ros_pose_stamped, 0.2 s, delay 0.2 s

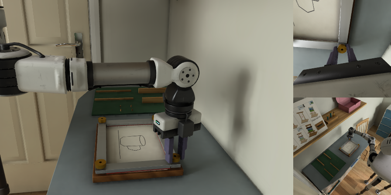R 778 -315 52, 0 1 -100, 95 31 1, 27. Base. Camera 611 -831 402, 16 93 -34, 99 -16 2
pose: {position: {x: 0.7777, y: -0.3146, z: 0.0516}, orientation: {x: -0.587, y: -0.810, z: -0.004, w: 0.000}}
gripper: {position: 0.0267}
base: {forward: 0.0000, left: 0.0000, turn_left: 0.000}

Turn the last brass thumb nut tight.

pose: {position: {x: 0.7777, y: -0.3145, z: 0.0516}, orientation: {x: -0.877, y: -0.480, z: -0.003, w: 0.002}}
gripper: {position: 0.0167}
base: {forward: -0.0002, left: 0.0002, turn_left: 0.000}
